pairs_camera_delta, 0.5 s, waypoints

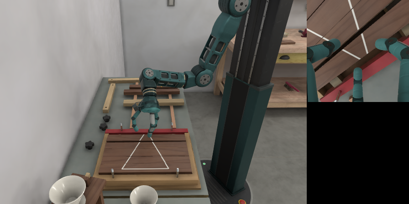R -32 127 1041, -13 96 24, -35 -27 90, 70, tips 0 -43 152, 38 22 152, -38 22 153. Base. Camera 739, -1 -86 -52

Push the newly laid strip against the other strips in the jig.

position x=-1 y=+24 z=+25 rotation rx=+0.5 ry=+21.7 rz=-2.4 grip=-1 thumb thumb_x=+0 thumb_y=+0 thumb_z=+0 index index_x=+1 index_y=+0 index_z=+0 middle middle_x=+1 middle_y=-1 middle_z=+0 | base forward=+0 left=+0 turn_left=+0.0
